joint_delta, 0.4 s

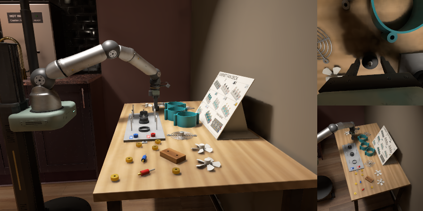R joints -7 63 34 68 -35 60 44, 638 270 26, 0 0 -100, 0 -100 0, 61. Torso joints 531. Camera 559 -1179 374, 7 97 -23, 100 -7 -2

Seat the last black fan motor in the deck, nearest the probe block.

R500500500500500500500474
